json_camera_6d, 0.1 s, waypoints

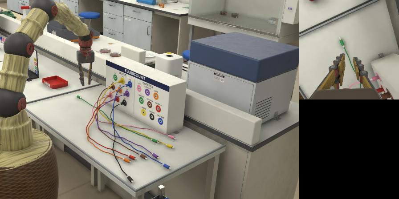R -363 -104 2141, -6 90 43, 93 -11 36, 25. Base. Camera 889, 4 -92 -39
{"arm": {"position": [-0.363, -0.104, 2.141], "rotation": [-0.373, -0.420, 0.828, 0.926, -0.108, 0.362], "gripper": 0.025}, "base": [0.000, 0.000, 0.000]}

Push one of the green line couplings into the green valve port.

{"arm": {"position": [-0.391, -0.082, 2.169], "rotation": [-0.599, -0.388, 0.701, 0.797, -0.203, 0.569], "gripper": 0.058}, "base": [0.000, 0.001, 0.000]}
